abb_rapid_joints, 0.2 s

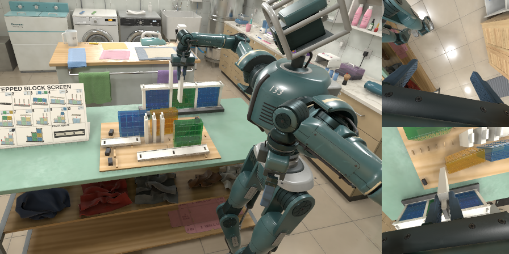R joints 73 105 -65 114 -90 98 -82, 289 -527 334, 1 -14 -99, 100 2 0, 15. L joints 123 89 -95 144 -65 106 -156, 238 302 373, 0 -1 -100, 57 82 -1, 110. Torso joints 482. Base. Camera 588 738 855, -24 -81 -53, -97 24 7
T_ROB_R: MoveAbsJ [73.3,105.2,-64.7,114.2,-90.2,97.6,-81.8], vmax, fine, tool0;
T_ROB_R: g_MoveTo 15.2;
T_ROB_L: MoveAbsJ [123.5,88.6,-94.5,143.7,-65.3,105.7,-155.9], vmax, fine, tool0;
T_ROB_L: g_MoveTo 110.0;
Set_torso [481.6];
Set_base [0.0,0.0,0.0];

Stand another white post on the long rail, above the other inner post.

T_ROB_R: MoveAbsJ [73.9,112.2,-66.2,111.0,-89.2,95.6,-91.8], vmax, fine, tool0;
T_ROB_R: g_MoveTo 0.2;
Set_base [0.2,0.0,0.0];
